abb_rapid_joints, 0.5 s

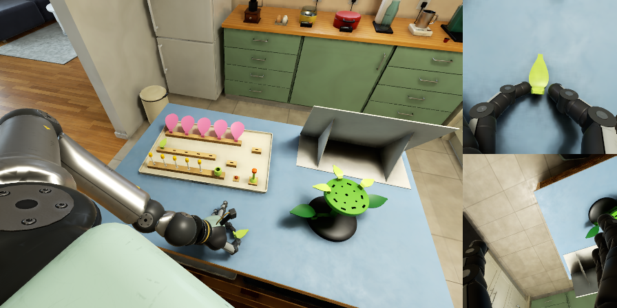R joints -12 146 20 102 -73 53 37, 463 -376 481, 0 0 -100, 0 100 0, 126, tips 0 -75 145, 23 74 147, 0 74 147, -23 74 147. L joints 54 71 -120 131 14 -40 149, 364 196 18, 52 -32 -79, -55 -83 -3, 20, tips 0 19 144, 23 -103 129, 0 -18 147, -23 -102 130. Torso joints 851. Base. Head 34 48. Camera 119 44 716, 56 37 -74, 55 -83 0
T_ROB_R: MoveAbsJ [-11.6,146.1,19.5,102.2,-72.8,52.5,37.1], vmax, fine, tool0;
T_ROB_R: g_MoveTo 126.1;
T_ROB_R: Set_thumb [0.0,-75.3,145.1];
T_ROB_R: Set_index [23.0,73.6,146.7];
T_ROB_R: Set_middle [0.0,73.6,146.7];
T_ROB_R: Set_ring [-23.0,73.6,146.7];
T_ROB_L: MoveAbsJ [53.9,70.7,-120.4,131.0,14.5,-39.7,148.8], vmax, fine, tool0;
T_ROB_L: g_MoveTo 19.9;
T_ROB_L: Set_thumb [0.0,19.3,144.4];
T_ROB_L: Set_index [23.0,-102.7,129.0];
T_ROB_L: Set_middle [0.0,-18.2,146.6];
T_ROB_L: Set_ring [-23.0,-101.6,130.2];
Set_torso [850.6];
Set_base [0.0,0.0,0.0];
Set_head [33.5,47.8];

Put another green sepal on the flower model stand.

T_ROB_R: MoveAbsJ [-11.7,146.2,19.5,102.1,-72.8,52.6,37.1], vmax, fine, tool0;
T_ROB_L: MoveAbsJ [53.9,70.6,-120.4,130.8,14.4,-39.8,148.8], vmax, fine, tool0;
T_ROB_L: g_MoveTo 0.0;
T_ROB_L: Set_thumb [0.0,15.4,144.5];
T_ROB_L: Set_index [23.0,-102.2,129.1];
T_ROB_L: Set_middle [0.0,-11.5,146.6];
T_ROB_L: Set_ring [-23.0,-103.1,129.5];
Set_head [33.6,47.7];
